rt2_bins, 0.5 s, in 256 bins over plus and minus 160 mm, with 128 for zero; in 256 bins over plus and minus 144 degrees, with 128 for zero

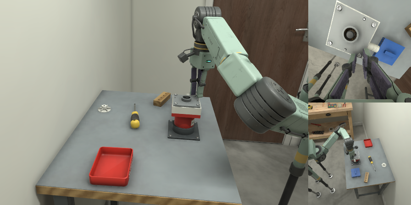R 562 -169 141, 0 0 -100, 23 -97 0, 15. Base. Camera 804 616 473, -10 -90 -43, -99 9 4

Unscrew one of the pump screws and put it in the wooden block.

0 130 133 128 128 128 71 224 128 128 128
